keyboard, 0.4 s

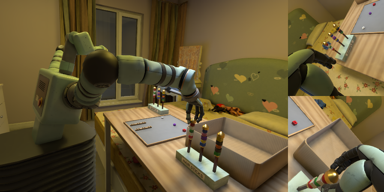R 215 237 597, -1 100 0, 84 1 54, 31, tips 13 18 104, 18 61 105, 3 61 105. L -238 132 1264, 0 100 0, -100 0 -4, 81, tips 13 10 103, 18 -89 104, 3 -90 105. Base. Camera 1209, 1 23 97, 100 -5 0

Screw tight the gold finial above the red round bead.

R> f1 w2 q31 l1 x10 thumb 0 5 0 index 0 -5 0 middle 0 -4 0 L> d1
